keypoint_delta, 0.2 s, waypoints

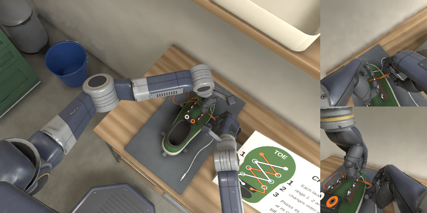R 269 912 310, -20 88 44, 69 -19 70, 0, tips 17 37 106, 20 52 108, 6 45 63, -10 43 56, -22 42 51. L 232 894 346, -7 92 -38, -65 -34 -68, 5, tips 17 -33 106, 18 -61 108, 6 -44 74, -10 -40 65, -22 -39 59. Base. Camera 1011, 6 93 37, 100 -6 0

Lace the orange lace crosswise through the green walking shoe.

R485493489531498518530491516t500505497i501496498m500500500r500500500l501499500 L502503486508499495515501501t500500500i500500500m500500499r500500500l500500500 B500501500
